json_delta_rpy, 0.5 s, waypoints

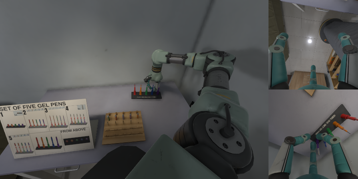R 391 -564 162, 0 -1 -100, 82 -57 0, 20, tips 0 -18 146, 15 9 147, -16 9 147. L 359 268 370, 0 1 -100, 0 -100 -1, 142, tips 0 82 147, 71 -41 147, -71 -41 147. Base. Head -45 42. Camera 84 -60 668, 52 -52 -67, -71 -71 0

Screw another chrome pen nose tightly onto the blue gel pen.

{"right": {"position": {"x": -9.5, "y": 76.8, "z": -12.4}, "rotation": {"roll": 0.6, "pitch": 0.2, "yaw": 64.1}, "thumb": {"thumb_x": 0.0, "thumb_y": -0.5, "thumb_z": -0.2}, "index": {"index_x": 0.3, "index_y": -0.2, "index_z": 0.0}, "middle": {"middle_x": -0.1, "middle_y": 0.0, "middle_z": 0.0}}, "left": {"position": {"x": 0.1, "y": 0.0, "z": -0.1}}}
